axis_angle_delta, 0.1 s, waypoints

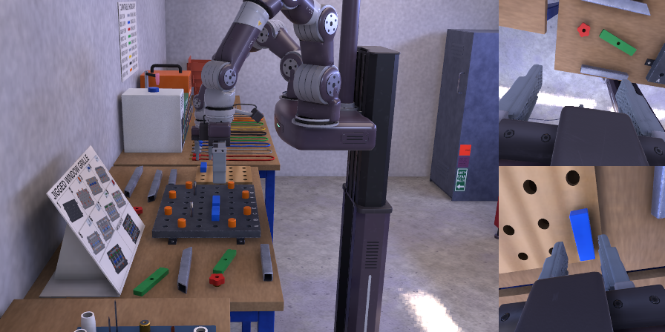R 395 -472 77, 0 1 -100, 100 1 0, 40. L 322 432 301, 0 0 -100, 0 -100 0, 94. Base. Camera 310 1671 692, -4 -96 -29, -100 4 2

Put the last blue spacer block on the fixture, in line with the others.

right position: 0.2 -0.2 -0.1; rotation: -0.73 -0.69 0.01 0.6
left position: 0.0 0.0 0.0
base: 0.0 0.0 0.0
